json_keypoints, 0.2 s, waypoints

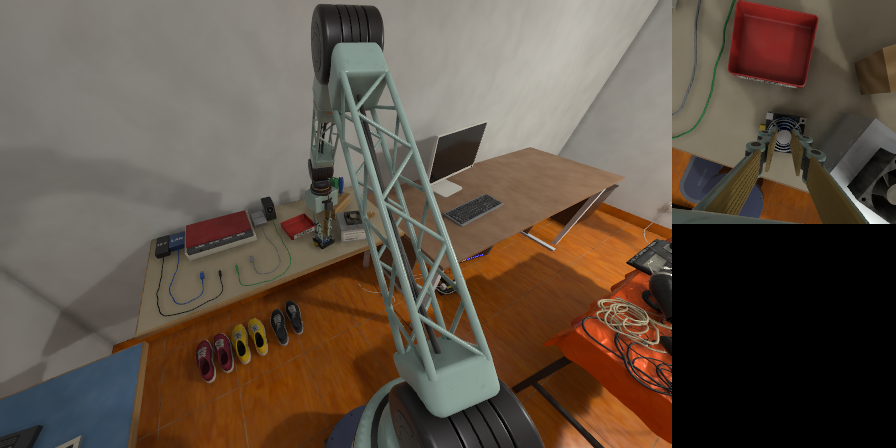R 812 -147 63, 0 0 -100, 20 -98 0, 27. Camera 56 171 796, 68 -35 -64, -46 -89 0
{"arm": {"points": [812.1, -147.5, 182.9, 807.4, -124.4, 63.0, 816.6, -170.1, 62.9]}}

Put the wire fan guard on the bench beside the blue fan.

{"arm": {"points": [812.0, -147.5, 179.7, 810.0, -137.4, 59.7, 813.9, -157.0, 59.7]}}
